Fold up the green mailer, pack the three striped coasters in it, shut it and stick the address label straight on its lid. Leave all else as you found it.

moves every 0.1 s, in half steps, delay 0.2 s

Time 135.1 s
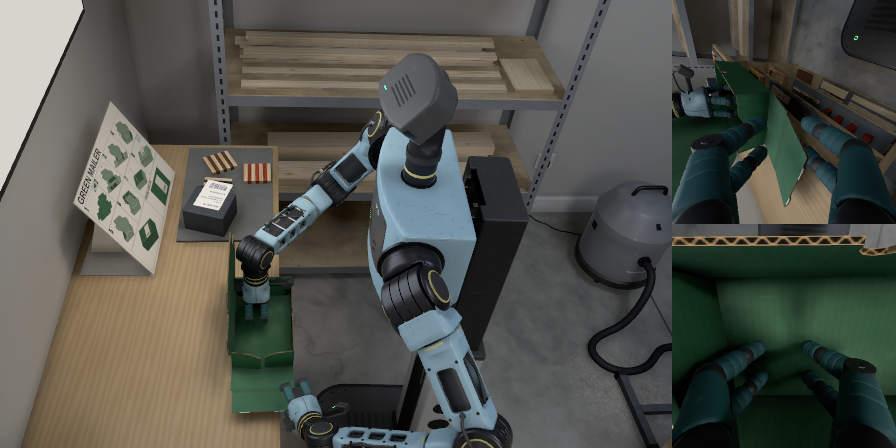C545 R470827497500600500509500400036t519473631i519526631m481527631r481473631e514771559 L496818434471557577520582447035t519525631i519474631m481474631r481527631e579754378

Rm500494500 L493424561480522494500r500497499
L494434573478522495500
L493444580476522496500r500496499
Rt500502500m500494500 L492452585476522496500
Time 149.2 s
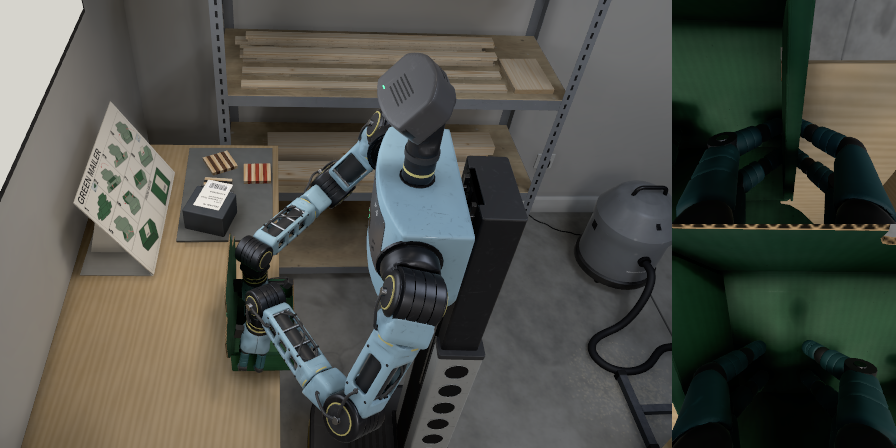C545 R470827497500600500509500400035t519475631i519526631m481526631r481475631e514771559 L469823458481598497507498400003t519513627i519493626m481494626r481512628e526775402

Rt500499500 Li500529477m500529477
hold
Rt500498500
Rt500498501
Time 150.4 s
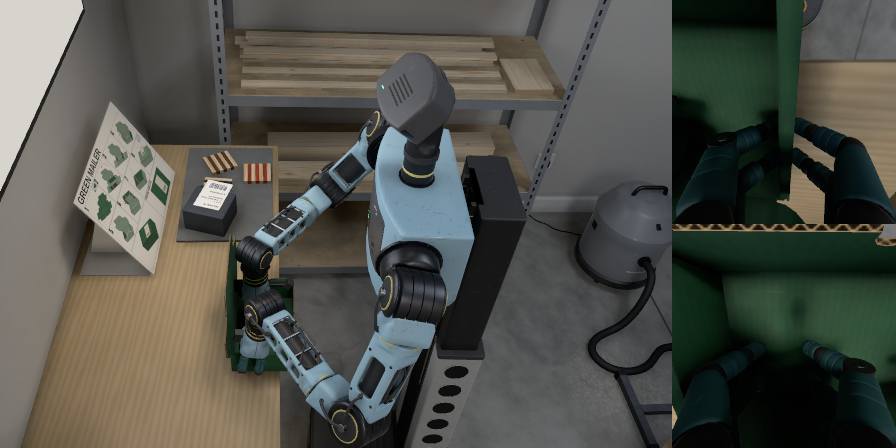C545 R470827496501600500507500400037t518473632i519527632m481527632r481473632e514772558 L469823458481598504506505400004t519514627i519493626m481492626r481512628e529774398

R445498551500490500500i500499499m500498499r500501499 L460504553497490514500t500499500i500506497m500509495r500490496
R428500566500488500500t501502499 L450504567495488518500i500505498r500491497
R418498575498486501500 L440504578494484520500t500499500i500503498m500508496r500492497
R411500584498484501500 L434504586493482523500i500502499
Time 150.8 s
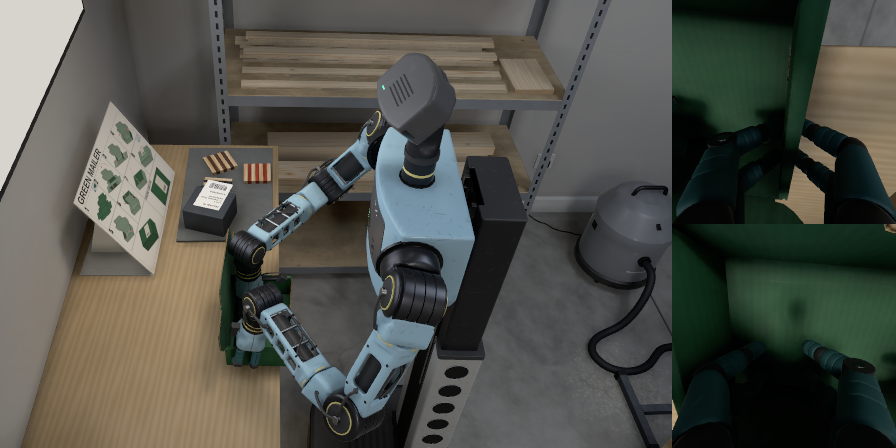C545 R464826501501600500511500401037t519473632i519526632m481527631r481474631e513770560 L464823464476597502509504400006t519516628i519494625m481492626r481512628e526775402

R406498587501482502500 L432504590493482523500i500501499m500507496r500492497
R406498587501482502500 L434504591493482523500
R412498579501484502500 L438502586493482523500i500501500r500493497
R423498570501486502500 L445502575494484520500i500501500m500507497
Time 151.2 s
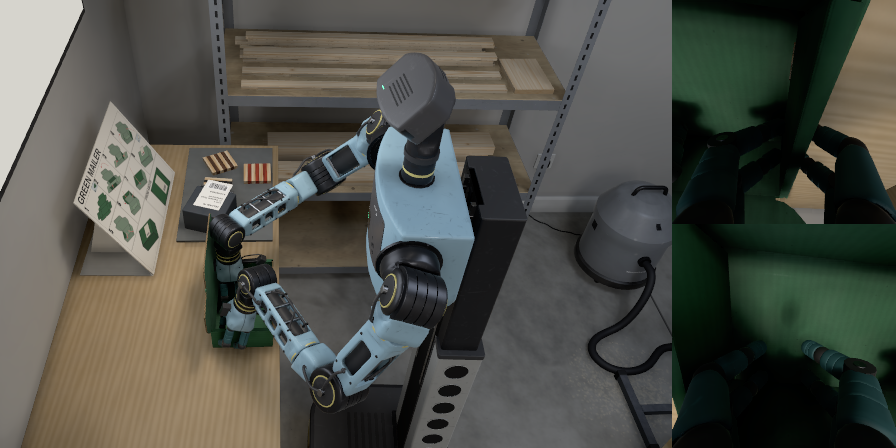C545 R450826514501600500519500402035t519475631i519526631m481526631r481474631e508766564 L454824476466594495518501402006t519517629i519494625m481491626r481513628e519775416

R441498556501490502500 L456500561495488518500
R457498541501492502500 L468500544496492512500r500493498
R474500526 L482500528496494517500
R487506513 L492502514493496526500
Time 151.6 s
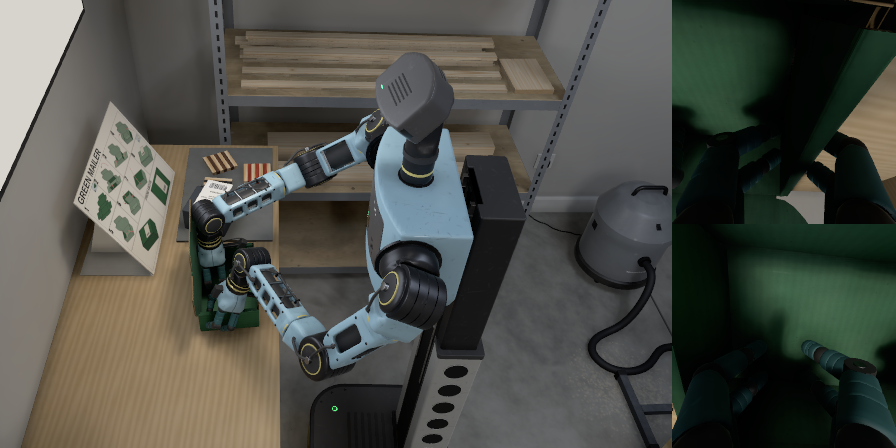C545 R438826525501600500526500404035t519475631i519526631m481526631r481474631e503761565 L445824488458590488526499403007t519517629i519494625m481491626r481513628e513772431

R495510503 L502504506489496535500
R500514500 L506504501486498542500i500501500m500508496
R502514499 L506506501487498543500t500501500i500498501m500505497r500496498
R502514499500500500500 L506508501488500541500t500499499i500500501m500507496r500494497
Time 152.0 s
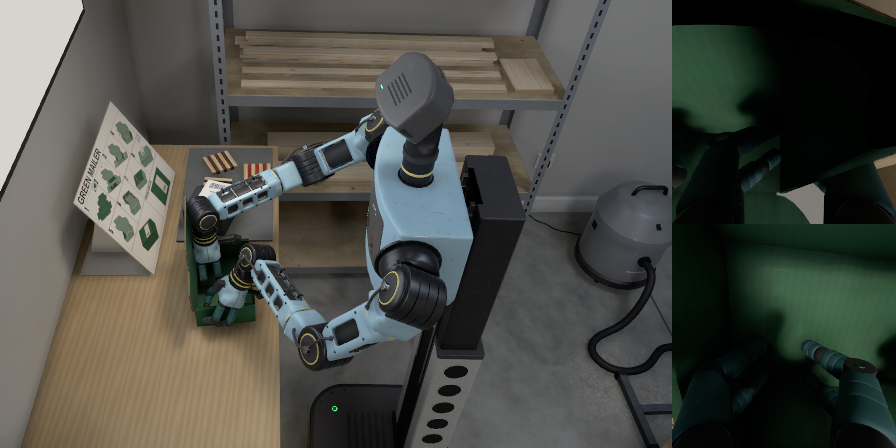C545 R435827527500600500528500404035t519475631i519526631m481526631r481474631e501760565 L443825490447583483529499404007t519516629i519494625m481491626r481513629e513771435

L506510501490500537500i500502499m500508496r500493497
L506514501490500532500t500492498i500507498m500513495r500487495e502500506
Rt499500501r500501501 L504516500493500526500t500492499i500506499m500512496e496498505
Rm500500501 L502514499495500518500t500492498m500509497r500485494
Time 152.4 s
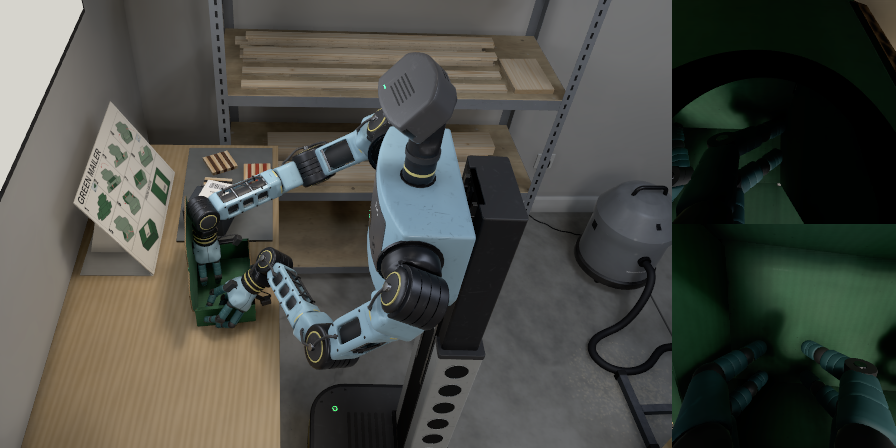C545 R435827527500600500528500404035t519475631i519526631m481525631r481474631e501760564 L443825491430568478529499404006t519517628i519494625m481492626r481514629e515772436

Rt499500501m500501501
Ri500501501 Lm500509496
hold
hold
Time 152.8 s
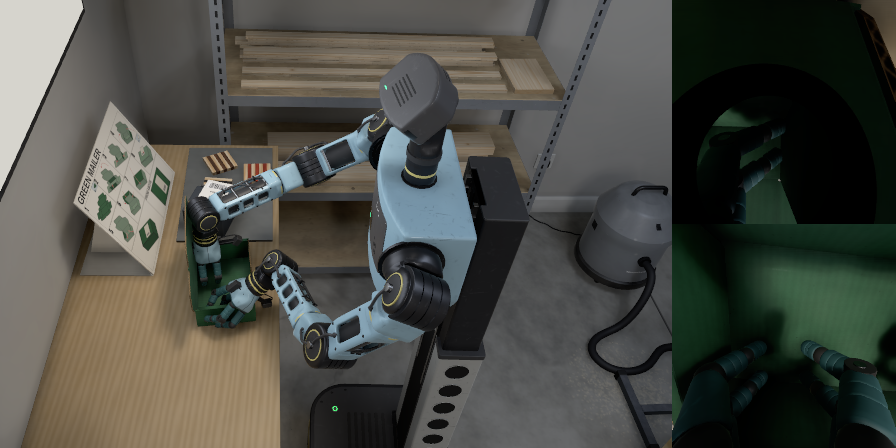C545 R435827527500600501528501404034t518474631i519525631m481525631r481474631e501760564 L443825491426564478528499404004t519516629i519495625m481492627r481513630e514771436

Lt500496499i500502499m500505498r500492497
Rr500502500 Lt500501500i500501500m500500499r500499500
Rm500502501 Lt500499500m500501500r500499500
Ri500502501 Lt500499500m500501500
L502512496497500507500t500501500i500497500m500498500r500501499
Rt500499500 L503504493498506501500t500503500i500496501m500497500r500503500
Rm500502501r500502500 L505498492500512493500i500495501m500496500r500503499
L505490490503516489500t500503500m500498500
R506508498500502500500m500502501 L507480489504516481500t500501500i500495501
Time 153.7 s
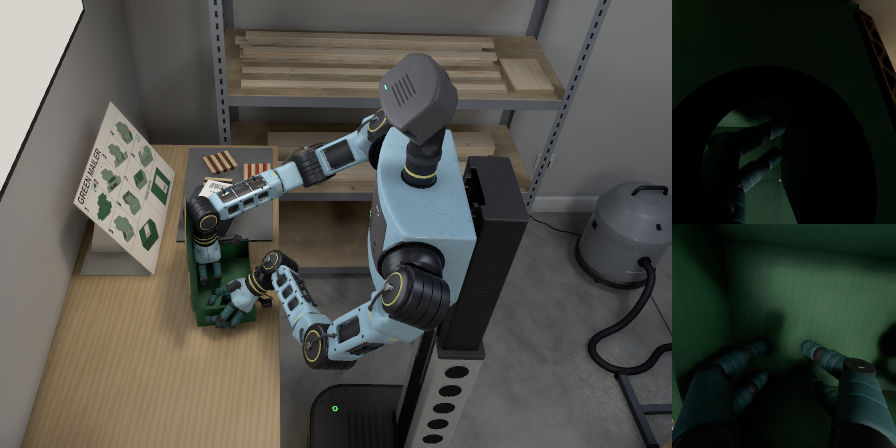C545 R435827527500600500528500404034t518475631i519525631m481525631r481474631e501760564 L443825491427565479527499404008t519518629i519494625m481490628r481516630e514771435

R515496498502508499500 L506472487508512471500t500498500i500495501m500497500r500502500
R524480497502514499500 L504466491510508463500t500499501i500494503m500494502
R534462498502518499500 L505462497511504458500i500495503r500502501
R535440499501518502500t500489500i500512500m500512500r500488500 L507458500509502454500i500497502m500497501
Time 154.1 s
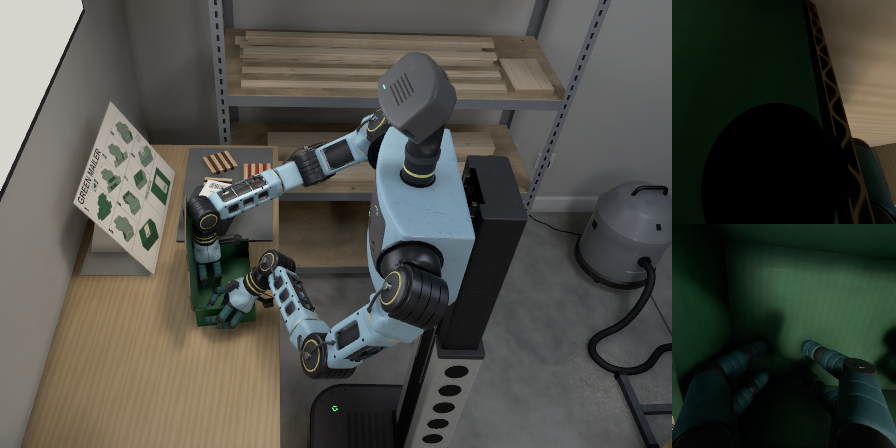C545 R436827527500600500527500404035t518474631i519526631m481526631r481475631e501761565 L444823490432572485520498402016t519520629i519488626m481488628r481518630e513772429

R529424505500514500500t500477500i500523499m500523499r500475500 L510454501511502453500t500501500i500496502m500496501r500502501
R520418509500510500500t500469500i500531499m500531499r500467500 L513448501511502453500t500502500i500495501m500496501
R513422513m500523499 L517440501510502451500t500502501i500495502m500496502r500502501
R512436519500504500500 L518434484508502460500t500505501i500493501m500494501r500505500
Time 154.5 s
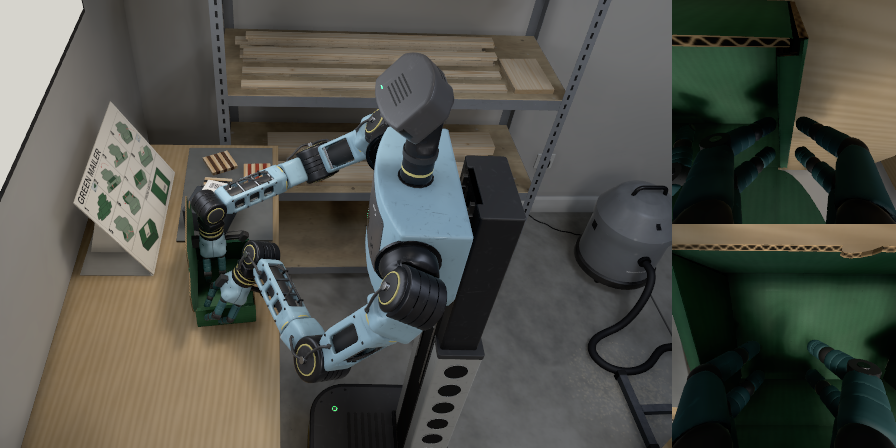C545 R440820527500600500518500402057t518463632i519536632m481537632r481466632e504761569 L445817490451586490518499402020t519520630i519484629m481482630r481520630e511771429

R514456526500504500500 L520434457504504476500i500494501
R524474542500506500500 L518444420502506492500m500496500
R533486557502506499500 L517452392499506503500
R543492577502506499500 L518466371498508508500
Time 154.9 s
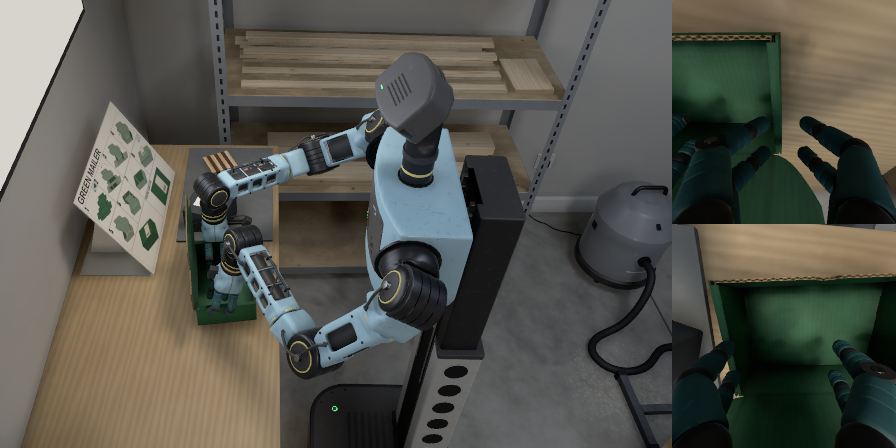C545 R442809530499600500515500401102t518441631i519559631m481559631r481442632e505758574 L448808488471596495517500401031t519524631i519477631m481477631r481524631e508768429

R551494596502506499500 L518482359496508509500
R559496612499506498500 L518494352496508509500i500499500
R564496625499506498500 L520502348496508509500
R567496628500508500500 L521504345497508511500
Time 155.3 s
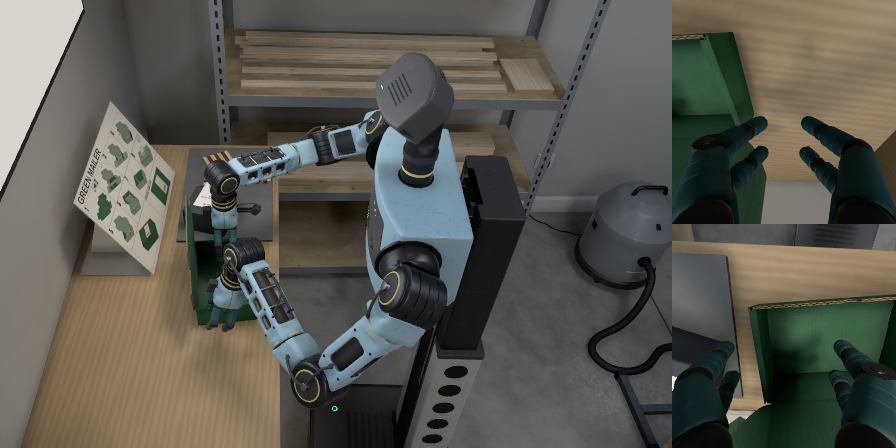C545 R447807541500600500512500401103t518440631i519560631m481559631r481441631e512756582 L450802471469595497512501401034t519525631i519475631m481475631r481526631e511771413

R567498626 L521506345497510511500
R561498615502506499500 L519502346499510510500
R555498602502506499500 L519496353498510508500
R543498584 L516490367498508508500
